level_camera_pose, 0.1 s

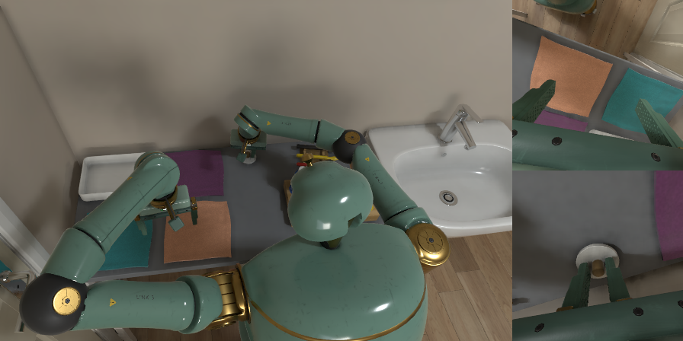R 29 966 825, 1 97 22, -100 1 2, 22. L -164 816 461, 0 100 0, -96 0 -27, 110. Base. Camera 996, 5 79 62, 100 -6 0
R507741456501597522400501502022 L459704365500600500404500473110 B500500500

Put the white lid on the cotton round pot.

R507741456501597523400501502012
